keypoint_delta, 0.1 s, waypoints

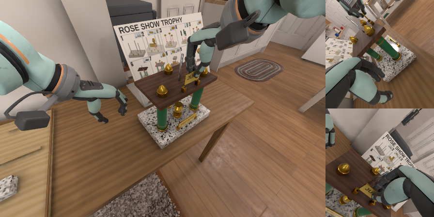R 75 150 256, -1 100 10, -47 -9 88, 0, tips 11 34 104, 20 43 105, 5 45 105. L -128 242 200, 0 100 0, -76 0 -66, 31, tips 13 -17 104, 19 -61 105, 5 -61 105. Base. Head 0 21. Camera 372, 0 74 68, 100 0 0

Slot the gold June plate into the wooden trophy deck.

R487503492527499509521498516t503514495i498493497m499493497 L499500499497500498504500504t500500500i500499500m500501500 B500500500 E503502
